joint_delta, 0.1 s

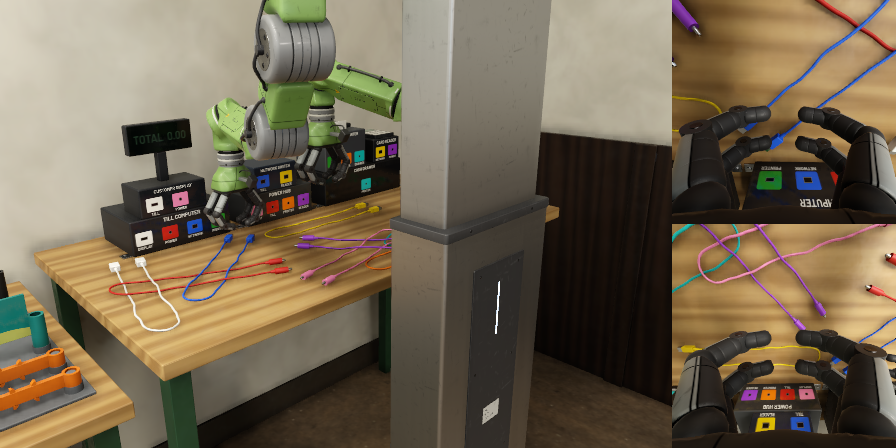R joints -18 -32 56 82 49 -134 -23, 381 -101 142, 0 0 -100, 0 100 0, 23, tips 18 -20 131, 18 20 130, -18 20 130, -18 -20 130. L joints -15 1 23 70 39 -116 -36, 476 92 54, -1 1 -100, -1 100 1, 26, tips 18 21 131, 18 -21 130, -18 -21 130, -18 21 130. Torso joints 841. Base. Camera -659 762 477, 72 -62 -31, -66 -75 -2

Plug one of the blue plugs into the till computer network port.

R500500500500501500500501t500500500i500501500m500501500r500501500 L488569464434472556483501t500501500i500500500m500500500r500500500 B500500500
